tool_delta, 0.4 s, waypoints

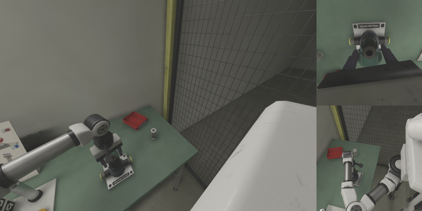R -214 494 261, 0 100 -1, -70 0 -71, 66. Base. Camera 1393, 0 58 82, 100 0 0

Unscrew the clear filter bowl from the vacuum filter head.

R500500500499500602500 B500500500
